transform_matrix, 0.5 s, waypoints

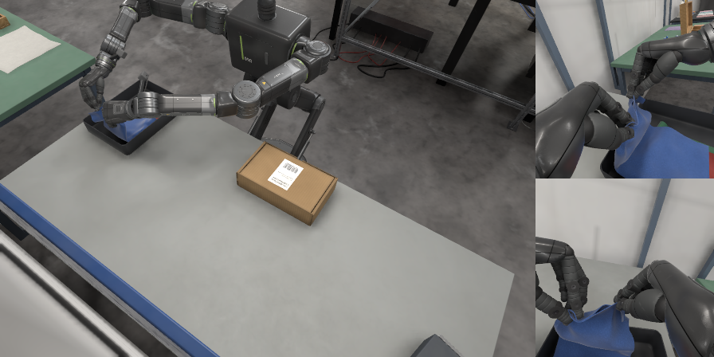R 601 -334 1001, 42 40 -82, 91 -24 34, 0, tips 16 47 124, 23 53 127, 2 46 125, -12 47 122, -27 49 109. L 586 -262 992, -22 -53 -82, -68 69 -26, 0, tips 13 -38 125, 22 -51 126, 5 -52 126, -12 -47 122, -28 -49 109. Base. Camera 1081 671 1883, -51 -31 -80, -55 83 3
right matrix: 0.063 0.907 0.417 0.601 0.884 -0.244 0.399 -0.334 0.464 0.344 -0.817 1.001; gripper: 0.000; thumb: 0.016 0.047 0.124; index: 0.023 0.053 0.127; middle: 0.002 0.046 0.125; ring: -0.012 0.047 0.122; little: -0.027 0.049 0.109
left matrix: -0.699 -0.680 -0.223 0.586 -0.498 0.686 -0.531 -0.262 0.514 -0.260 -0.818 0.992; gripper: 0.000; thumb: 0.013 -0.038 0.125; index: 0.022 -0.051 0.126; middle: 0.005 -0.052 0.126; ring: -0.012 -0.047 0.122; little: -0.028 -0.049 0.109
base: 0.000 0.000 0.000

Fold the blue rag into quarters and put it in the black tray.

right matrix: 0.069 0.899 0.432 0.580 0.883 -0.256 0.393 -0.336 0.464 0.355 -0.812 0.986; thumb: 0.020 0.080 0.107; index: 0.018 0.029 0.115; middle: 0.005 0.038 0.120
left matrix: -0.735 -0.645 -0.211 0.569 -0.478 0.713 -0.512 -0.262 0.481 -0.276 -0.832 0.980; thumb: 0.019 -0.074 0.107; index: 0.019 -0.032 0.117; middle: 0.005 -0.041 0.121; little: -0.028 -0.050 0.109
